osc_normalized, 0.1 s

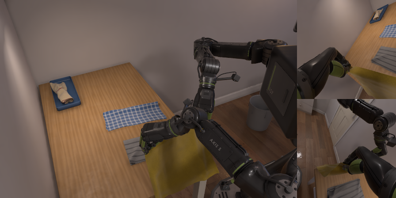R 371 43 1008, 4 12 -99, 26 96 13, 0, tips 14 39 125, 19 52 126, 4 51 126, -13 47 121, -28 49 110. L 594 155 1012, 24 -5 -97, -95 19 -24, 0, tips 15 -40 123, 20 -48 125, 5 -43 124, -12 -47 122, -28 -49 109. Base. Camera 572 751 1672, 2 -80 -60, -100 0 -4

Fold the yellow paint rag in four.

[0.027, -0.062, -0.022, -0.009, 0.003, 0.000, 1.00, 0.000, 0.000, 0.000, 0.000, 0.000, 0.000, 0.000, 0.000, 0.000, 0.000, 0.000, 0.000, 0.000, 0.000, 0.000, 0.028, -0.061, -0.022, 0.008, 0.019, -0.001, 1.00, 0.000, 0.000, 0.000, 0.000, 0.000, 0.000, 0.000, 0.000, 0.000, 0.000, 0.000, 0.000, 0.000, 0.000, 0.000, 0.000, 0.000, 0.000]
